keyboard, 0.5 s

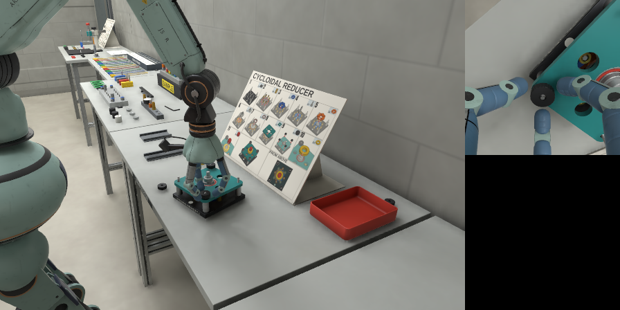R -69 434 735, 0 100 0, 58 0 81, 34, tips 0 -25 147, 22 13 147, -22 12 146. Base. Camera 1305, 0 42 91, 100 0 0

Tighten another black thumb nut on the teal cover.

> d1 f2
